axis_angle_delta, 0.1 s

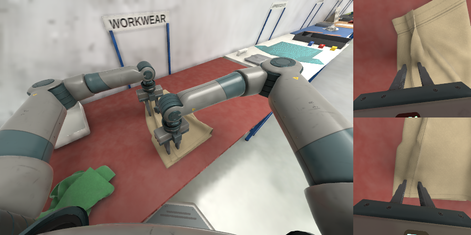R 400 48 18, 0 0 -100, 60 -80 0, 38. L 629 188 17, 0 0 -100, 48 -88 0, 38. Base. Head 5 47. Camera 135 8 521, 68 6 -73, 8 -100 0

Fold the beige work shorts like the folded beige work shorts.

right position: 0.0 0.0 -0.2; gripper: 3.3
left position: 0.0 0.1 -0.1; gripper: 3.3
base: 0.0 0.0 0.0
